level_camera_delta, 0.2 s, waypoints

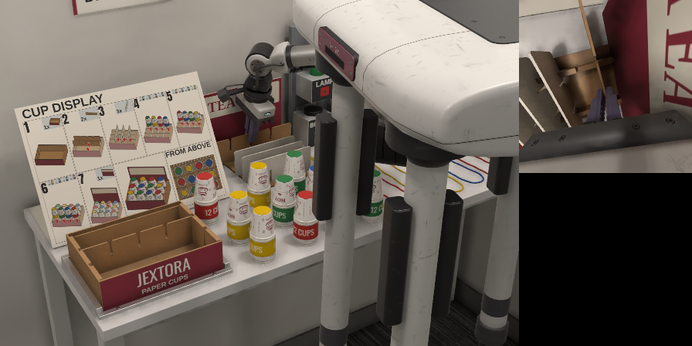R -34 805 1721, -13 97 20, -50 -24 83, 6. Base. Camera 869, -1 47 88, 100 1 0

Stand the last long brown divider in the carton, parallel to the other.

R502482496495500497499 B500500500
